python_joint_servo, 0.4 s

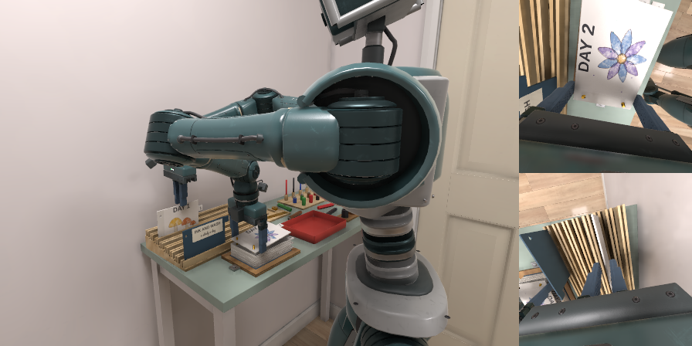R joints 100 30 -115 77 -81 72 -18, 558 -187 151, 5 -4 -100, 89 -44 6, 17. L joints 89 -9 -112 91 86 -62 -18, 321 -138 69, 1 -10 -99, -87 49 -6, 104. Torso joints 480. Base. Camera 62 627 452, 27 -93 -23, -96 -28 -1
right.servo_j([1.737, 0.515, -1.999, 1.351, -1.412, 1.257, -0.318])
right.gripper.move(0.017)
left.servo_j([1.548, -0.164, -1.963, 1.589, 1.504, -1.084, -0.308])
left.gripper.move(0.104)
torso.move(0.480)
base.move(0.000, 0.000, 0.000)

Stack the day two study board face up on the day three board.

right.servo_j([1.718, 0.510, -2.003, 1.341, -1.421, 1.240, -0.319])
right.gripper.move(0.000)
left.servo_j([1.529, -0.238, -1.973, 1.481, 1.570, -1.175, -0.358])
left.gripper.move(0.110)
